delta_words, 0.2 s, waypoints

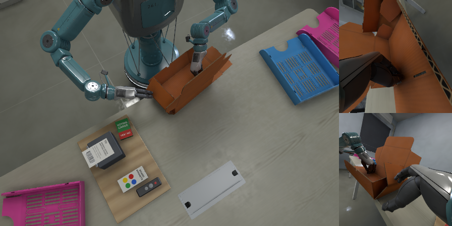R -121 918 426, 60 75 29, 79 -49 -36, 78, tips 15 0 125, 21 92 125, 4 93 126. L 160 976 547, 40 89 -20, 42 2 91, 0, tips 13 -38 124, 19 -49 124, 3 -52 125. Base. Camera 1744, 0 94 33, 100 0 0

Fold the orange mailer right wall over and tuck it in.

R right 13 up 5 away 17 tipaway 6 cw 7 tipright 4 open 1t500500500i500500500m500500500 L right 1 down 10 away 1 tipaway 1t506469486i501515492m502511494
